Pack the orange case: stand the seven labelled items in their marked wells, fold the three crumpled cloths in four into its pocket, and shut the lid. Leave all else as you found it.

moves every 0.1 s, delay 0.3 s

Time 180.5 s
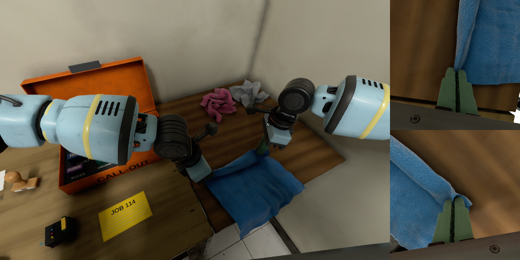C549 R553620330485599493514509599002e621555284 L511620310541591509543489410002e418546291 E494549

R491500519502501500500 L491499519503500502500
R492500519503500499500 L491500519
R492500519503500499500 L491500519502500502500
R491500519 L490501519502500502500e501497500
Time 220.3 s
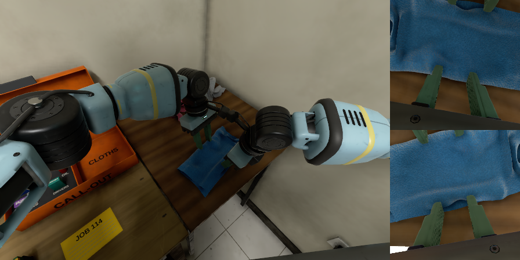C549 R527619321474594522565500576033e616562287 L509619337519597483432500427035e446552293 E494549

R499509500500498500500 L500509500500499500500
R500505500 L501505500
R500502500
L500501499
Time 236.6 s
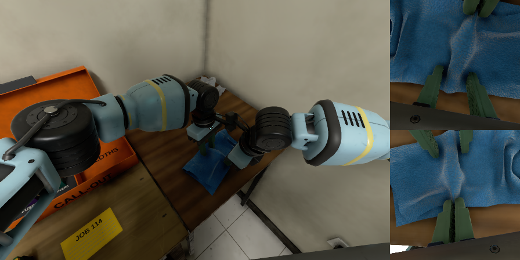C549 R527620321474594521563500578003e616563287 L512627336513598488432500426033e449556292 E494549

L500504500500500500494
hold
L500504500500500500494
hold
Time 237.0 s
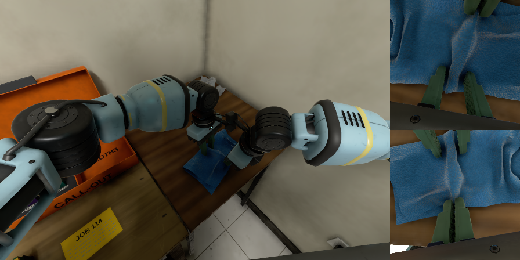C549 R527620321474594521563500578003e616563287 L512627336513598488432500426021e449556292 E494549

L500504499500500500494
hold
L500503500499500500496
hold
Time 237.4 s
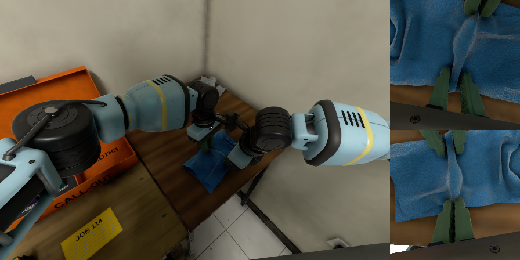C549 R527620321474594521563500578003e616563287 L513627336513598489432501426011e449556292 E494549

L500504500
hold
L500504500500500500497
L500504500500500500504
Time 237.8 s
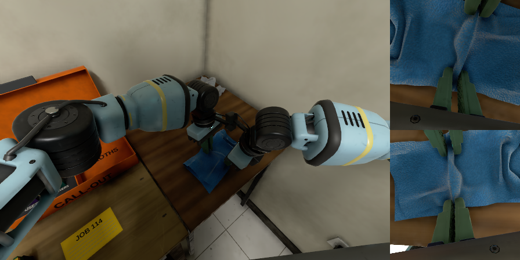C549 R527620321474594521563500578003e616563287 L513627336513598488432500426009e449556292 E494549

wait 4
R500498501 L500500500
R500496501 L500495500
R500494500 L499488500500501501500
R501491500 L498481500
R501488500 L499479499500500500500
R500485500 L500480500
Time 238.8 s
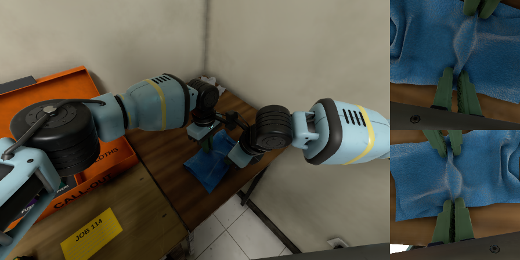C549 R527619321474594521563500578003e616563286 L512625335513598488432500426009e449556292 E494549

R499482500499501500500 L499480500
R500481501499501499500 L500480499499500500500
R500481500 L500480500499500499500
R500480500500501499500 L500480500e498487501
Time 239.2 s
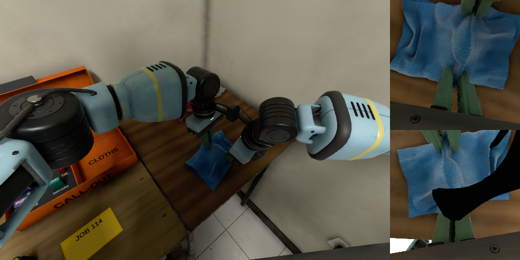C549 R527613321474594521563500578003e616561287 L512617336513599488432500427009e447552293 E494549

R500480501 L499480500e498486501
R500480500499501500500 L500480500499500500500e499488499
R500480500 L500480500499500499500
R500481500499501499500 L500480499
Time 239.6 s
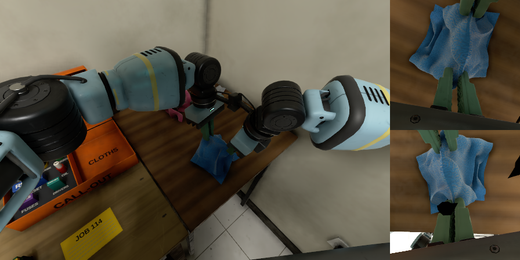C549 R527604321475595521564500577003e616557288 L512607335513598488432500427009e446547293 E494549

R500483500 L499482500
R500485501 L499485500499500500500
R500489501 L500489500
R500492500 L501492500
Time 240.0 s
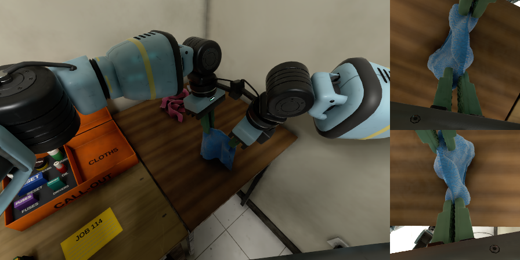C549 R527596321476595520565500576003e615553289 L512599335514598487432500427009e445542293 E494549

R500496500 L501496500
R500499500
L500500500
hold
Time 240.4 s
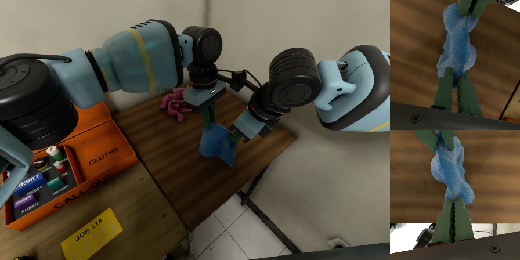C549 R527592321476595520565500576003e615550290 L512594335514598486432499427009e445540293 E494549

hold
hold
hold
hold
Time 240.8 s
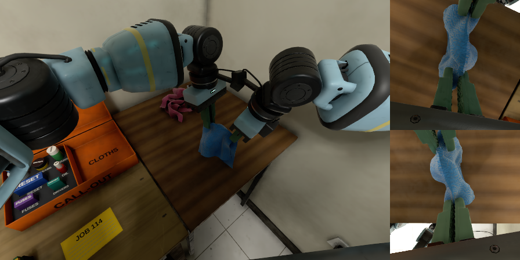C549 R527592321476595520565500576003e615550290 L512594335514598486432499427009e445540293 E494549

hold
hold
hold
hold
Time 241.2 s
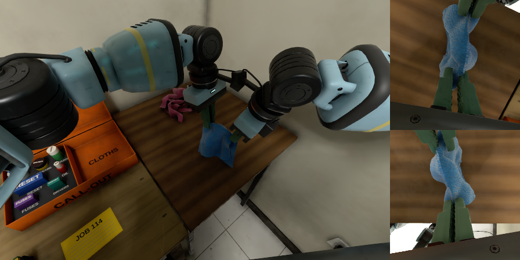C549 R527592321476595520565500576003e615550290 L512594335514598486432499427009e445540293 E494549

hold
hold
hold
hold
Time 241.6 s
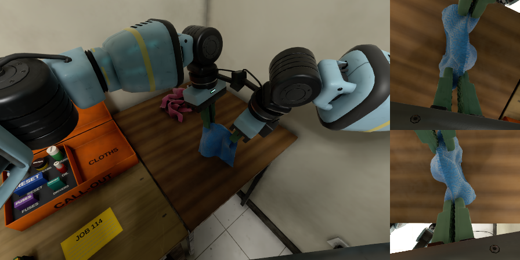C549 R527592321476595520565500576003e615550290 L512594335514598486432499427009e445540293 E494549

B500500505
B500500518
B500500536
B500500551
B500500559
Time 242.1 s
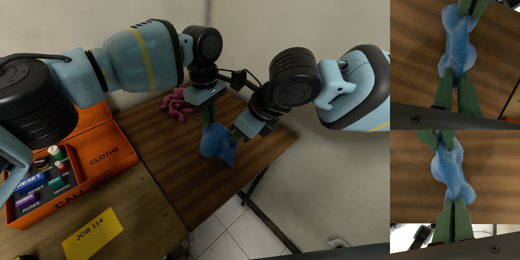C549 R527592321476595520565500576003e615550289 L512594335514598486432499427009e446540294 E494549

B500500559
B500500553
B500500539
B500500521
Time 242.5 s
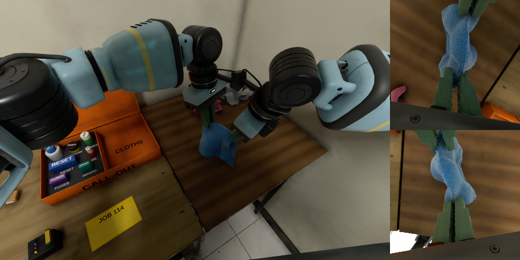C549 R527592321476595520565500576003e617550287 L512594335514598486432500427009e448540295 E494549

hold
hold
hold
hold
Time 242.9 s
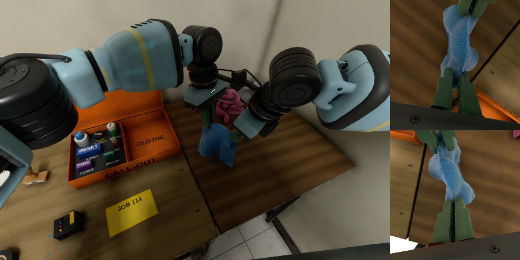C549 R527592321476595520565500576003e615550289 L512594335515598486432500427009e446540293 E494549

hold
L500500500
hold
hold
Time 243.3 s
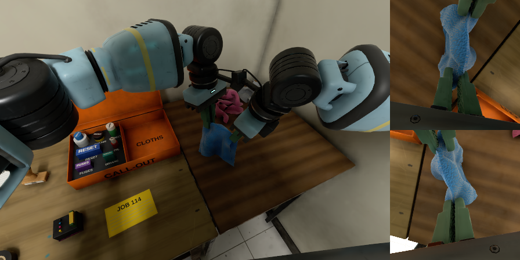C549 R527592321476595520565500576003e615550290 L512594335514598486432499427009e445540293 E494549

hold
hold
hold
R498500499500498500500 L497500497500498500500
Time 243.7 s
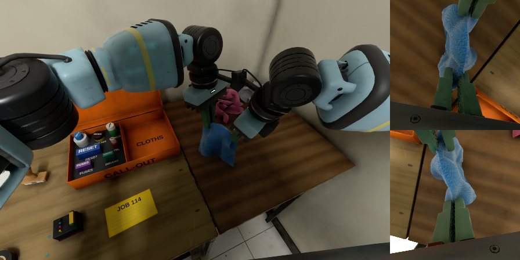C549 R527592321476595520565500576003e615550290 L512594335514598486432499427009e445540293 E494549

R496500497500495500500 L493500493500495500500
R493501495500492499500 L489500490501491500500
R491501493499490499500 L486500487501489501500
R491501493499489499500 L485500486500488501500
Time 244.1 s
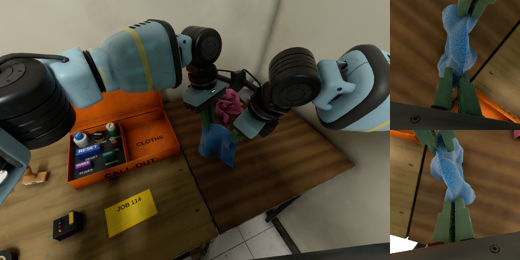C549 R526592320476595520563500577003e614550290 L511594334515598486434500425009e444540293 E494549

R491501493500489499500 L486500486500488501500
R490502494500489499500 L486500486500488500500
R489502494500489498500 L485500486500488500500
R489501494500488498500 L485500487501488501500e478492495
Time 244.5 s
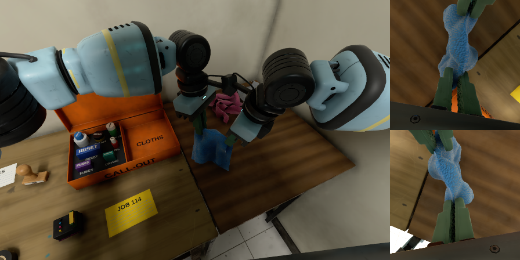C549 R523592318475596515551500586003e612551291 L505594329516598490447500415009e434538293 E494549

R488501495500488499500 L485500487501488501500e480492495
R488501496500489499500 L485500488501488500500e479492494
R487502497500489499500 L484501488500488500500e480495494
R486500497500488499500 L483500489500488501500
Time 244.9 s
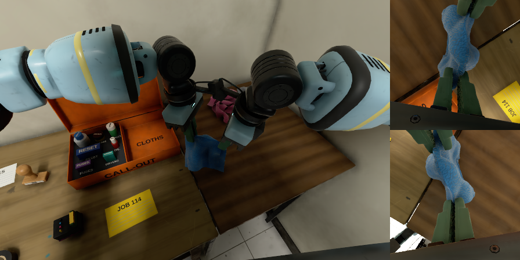C549 R518593315475596511535499594003e609551294 L499594323516598494464501407008e423537291 E494549

R485501497500488499500 L483501489501488501500
R484501498501488499500 L483501489501488501500
R484501499502488499500 L483501489501488501500
R484501500502488500500 L483501491501489500500
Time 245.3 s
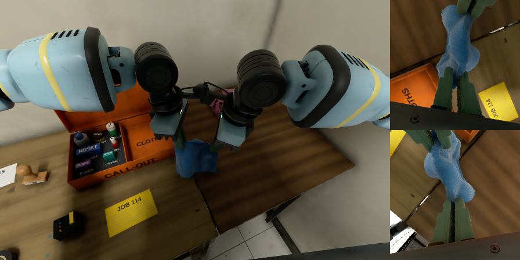C549 R512593314475597506519499598003e603551297 L492595318516599498481501402008e414534289 E494549

R483501501502488500500 L483501492502489500500
R482501502502489499500 L482501493502488501500
R482501502502488499500 L482501494501488501500
R482502504502488500500e482497506 L482501495501488501500
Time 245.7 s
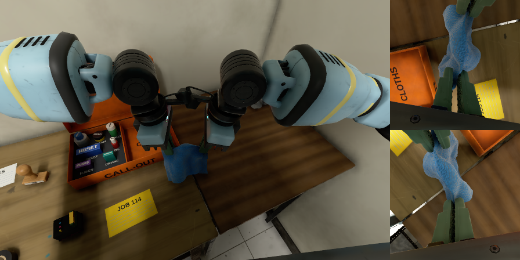C549 R505594313475597504500496600003e596552300 L484595313516599503499503400008e406533285 E494549

R481502505502488500500 L482501497502488501500e487493491
R480501506502488500500 L481501498502488501504
R480501506502489500500 L481501498502489501504
R481502506502490500500 L483501498502490501500
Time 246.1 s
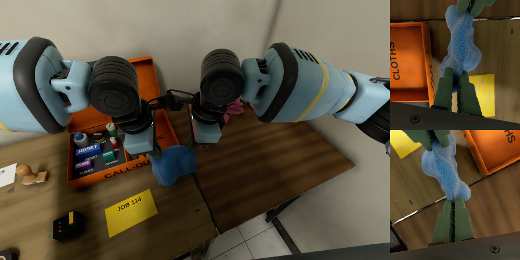C549 R497594314475597502483493598003e589551302 L477596311513599508517506402007e398532281 E494549

R484501506502491500500 L485501498501491501500
R488500505502493500500 L488501499501493501500
R492500503502495500500 L492501499501495501500
R496500502 L496500500
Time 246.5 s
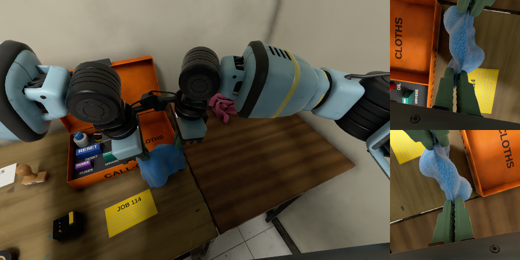C549 R489595317475597500467491594003e580551304 L469596310511599514533509406006e393530277 E494549

L499500500
hold
hold
hold
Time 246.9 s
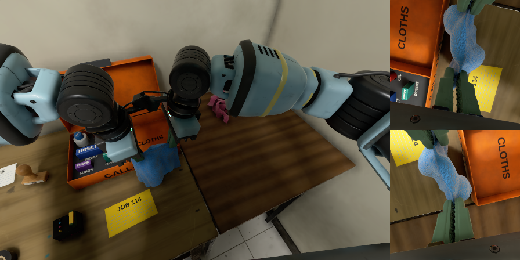C549 R485595318475597501461489591003e576551305 L466596310509598515539511408006e390530275 E494549

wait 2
R499502502 L498502502
R498504506 L497504506
R496506509501500500500 L496506509501499501500
R495507512502500500500 L495506511502499501500
R495507513502500500500 L494507512502500501500
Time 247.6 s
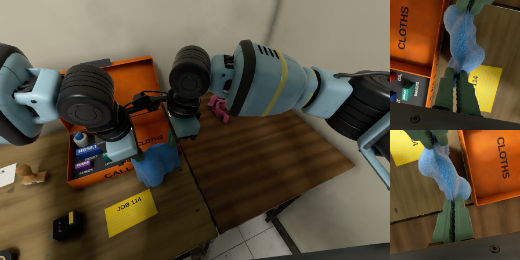C549 R485595318475597501461489592003e575551305 L466596310509598515539511408006e390530276 E494549

R495507513502500501500 L494508513
R495508512502500501500 L494508513501500501500
R496508513502500500500 L495507513502500501500
R495508513502500500500 L495507513502500501500
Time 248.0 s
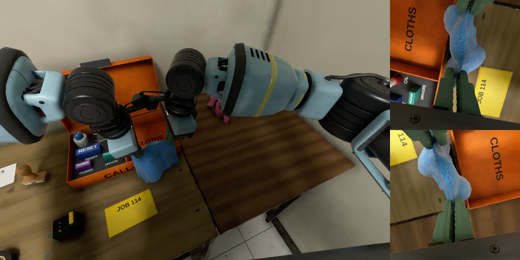C549 R483598323475597502461488591003e573552305 L464599315508598517539513409006e390532276 E494549

R494507513502500501500 L494507512502500501500e501502501
R495507513503500501500 L494507512502500501500e501501501
R495507513 L494507513502500501500e501502501
R495507513502500501500 L494508513502500501500e501502501
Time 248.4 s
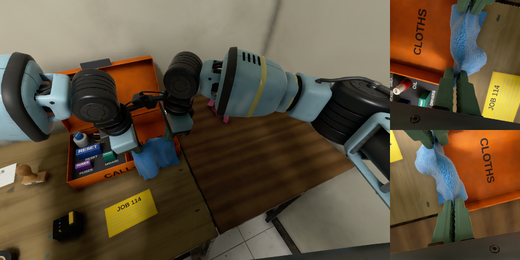C549 R481601328474596505461485591003e570554305 L462603320507598519539515409006e391534277 E494549

R495507513503500501500 L494507513502500501500e501502501
R495508513 L494507513502500501500
R495507514502500500500 L494507512502500501500
R495507513503500501500 L494507512503500501500
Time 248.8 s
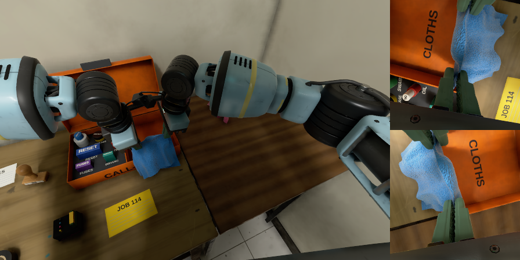C549 R478604334472596507462482591003e567556305 L459606326505597522539518410006e391535277 E494549

R495507513503500501500 L494507513503500501500
R495507513503500501500 L495507513502500501500
R496508513503500501500 L495508512502500501500
R496508513503500501500 L494508512503500501500
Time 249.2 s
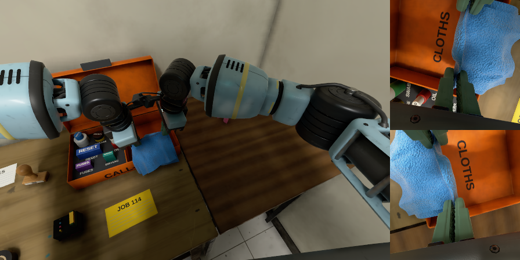C549 R476608340471595511462479590003e564557305 L457609332504597525538522410006e392537278 E494549

R495508513503500501500 L494508512503500501500
R495508513 L494508513502500501500
R496508513502500500500 L494508512502500501500
R496507513503500501500 L494508512502500501500
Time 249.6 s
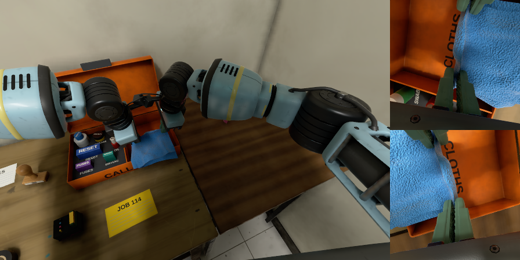C549 R474611345470594514462475589003e561559304 L454613337503596529538526411006e393539279 E494549

R495508513503500501500e491500499 L494508512502500501500
R495508513 L494508512502500501500
R495507513502500500500 L494508512502500501500
R496508512503500501500 L494508512502500501500
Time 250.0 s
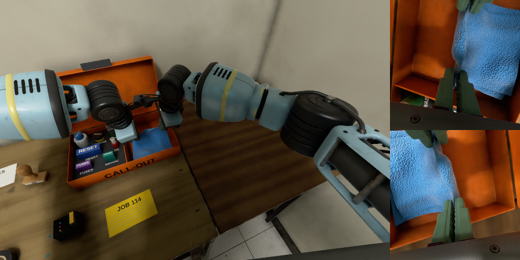C549 R471615351468593517462471588003e557561304 L452616343502595532538529412006e394542280 E494549

R496508513 L495508512502500501500
R496507512502500500500 L495507511e506501504
R497506510502501500500 L495506509501500501500
R498504508 L496504507
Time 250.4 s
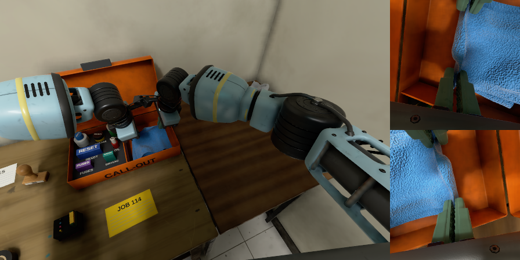C549 R469618356467592519462468587003e552562303 L450620348501594535537532413006e395544280 E494549

R498503506501500500500 L497503504
L498501502
hold
L500500500
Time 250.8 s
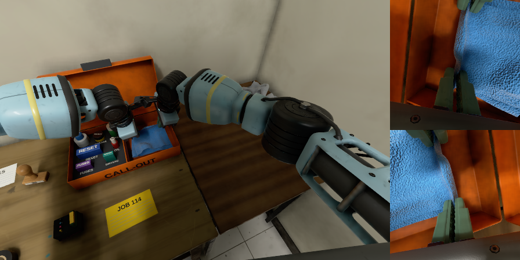C549 R467621360467592521463467587003e547563302 L448623352500593536537534413006e397545282 E494549

hold
R501500501500500500512 L500500500500499500510
hold
hold
R499500499
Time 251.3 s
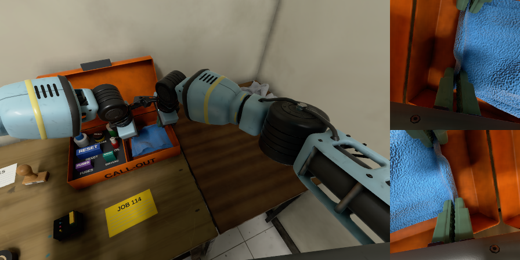C549 R467622361467592522463466586003e546563301 L448623353500593536537534413006e397546282 E494549

hold
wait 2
R498499504501500501500 L499499504501501501500
R496497508502500501500 L497498508502501501500
R495493510502500501500 L496494511503500501500
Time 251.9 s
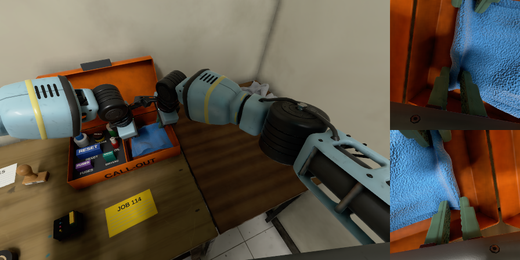C549 R467622361467592522463466586015e546563301 L448623353499593536538534414016e397546282 E494549

R494488510502500501500 L496489511503500501500
R497483507 L497483506
R500480502 L498480501
R503480498 L500480496499500500500
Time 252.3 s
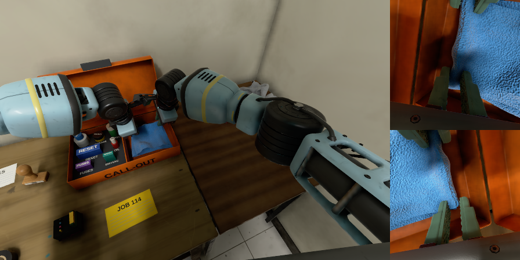C549 R466620364466591523463464586015e544562301 L447622356498592538537536414016e398545282 E494549

R504481495499500500500 L501482493498500499500
R507483492497500499500 L502483490498500499500
R508485489496500499500 L502484488497500499500
R508485488496500499500 L503485486496500499500e495489496
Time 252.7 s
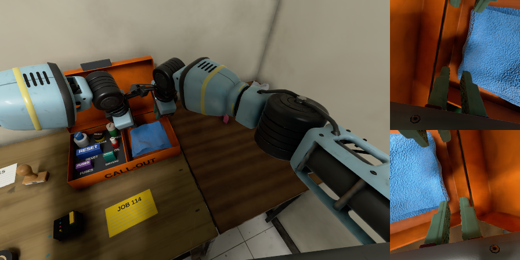C549 R465612365465590524463463585015e544559302 L446614357498592539536537415016e397542281 E494549

R508485488496500498500e512489504 L504485486496500498500e495488496
R509485488496500498500 L503485486496500498500
R508484489496500499500 L502484486496500498500
R507488490496500499500 L502487487496500499500
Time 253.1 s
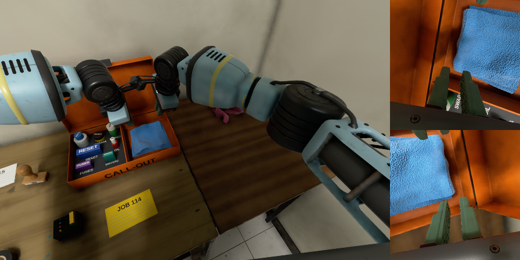C549 R469605361466592520463467587015e550556304 L447606351500593536537533413016e394537279 E494549

R506488491497500499500 L503489489497500499500
R505491493498500499500 L502492492498500499500
R503494495498500499500 L501494495498500499500
L500497498
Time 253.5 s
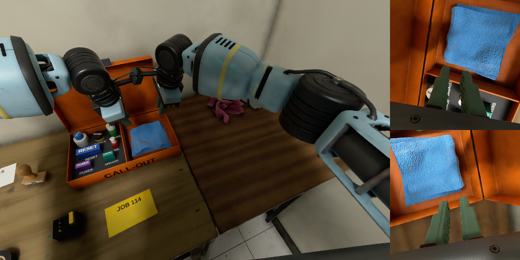C549 R472598356469594515462473589015e554551305 L448600345502595530537527411016e392534277 E494549

R501499499
L500500500
hold
R501500501500501500519
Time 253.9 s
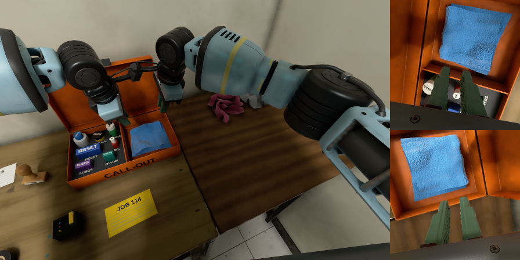C549 R474595354470594513462476589015e556550305 L449597343504596528538524411016e391532276 E494549

R508501502499503500500
R517502504498506501500
R526502506497510502500
R531502507496512502500
